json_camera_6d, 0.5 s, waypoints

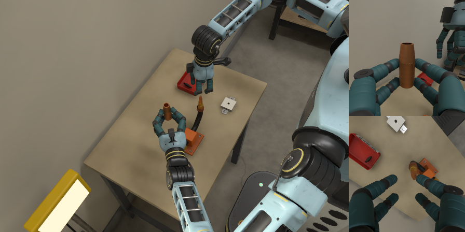R 89 -104 1087, -2 51 86, 21 84 -50, 29, tips 18 -23 131, 19 23 131, -19 23 131, -19 -23 131. L -21 -3 1021, -16 -83 54, 98 -17 4, 19, tips 19 18 130, 19 -18 130, -19 -18 130, -19 18 130. Base. Camera 1904, -6 -54 -84
{"right": {"position": [0.089, -0.104, 1.087], "rotation": [0.978, -0.167, 0.123, 0.206, 0.841, -0.500], "gripper": 0.029, "thumb": [0.018, -0.023, 0.131], "index": [0.019, 0.023, 0.131], "middle": [-0.019, 0.023, 0.131], "ring": [-0.019, -0.023, 0.131]}, "left": {"position": [-0.021, -0.003, 1.021], "rotation": [-0.063, -0.534, -0.843, 0.985, -0.172, 0.036], "gripper": 0.019, "thumb": [0.019, 0.018, 0.130], "index": [0.019, -0.018, 0.130], "middle": [-0.019, -0.018, 0.130], "ring": [-0.019, 0.018, 0.130]}, "base": [0.000, 0.000, 0.000]}

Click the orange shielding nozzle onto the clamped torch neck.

{"right": {"position": [0.169, -0.192, 1.111], "rotation": [0.930, -0.034, 0.366, 0.180, 0.911, -0.372], "gripper": 0.029, "thumb": [0.018, -0.023, 0.131], "index": [0.019, 0.023, 0.131], "middle": [-0.019, 0.023, 0.131], "ring": [-0.019, -0.024, 0.131]}, "left": {"position": [0.003, -0.024, 1.030], "rotation": [-0.061, -0.535, -0.842, 0.985, -0.171, 0.038], "gripper": 0.004, "thumb": [0.019, -0.008, 0.117], "index": [0.018, 0.023, 0.104], "middle": [-0.020, 0.022, 0.102], "ring": [-0.020, -0.023, 0.101]}, "base": [0.000, 0.000, 0.000]}
